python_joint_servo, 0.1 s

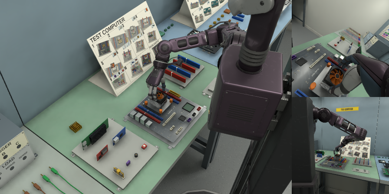R joints 8 66 -27 103 100 -63 -56, 347 -259 80, -18 7 -98, 34 94 0, 59, tips 13 4 105, 20 75 105, 5 75 105, -9 34 55, -19 34 49. Torso joints 798. Base. Camera 134 670 1043, 20 -67 -72, -96 -29 0
arm.servo_j([0.136, 1.156, -0.478, 1.795, 1.741, -1.104, -0.985])
arm.gripper.move(0.059)
arm.move_thumb(0.013, 0.004, 0.105)
arm.move_index(0.020, 0.075, 0.105)
arm.move_middle(0.005, 0.075, 0.105)
arm.move_ring(-0.009, 0.034, 0.055)
arm.move_little(-0.019, 0.034, 0.049)
torso.move(0.798)
base.move(0.000, 0.000, 0.000)

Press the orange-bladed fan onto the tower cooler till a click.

arm.servo_j([0.024, 1.230, -0.436, 1.918, 1.666, -0.927, -0.982])
arm.move_little(-0.018, 0.034, 0.049)
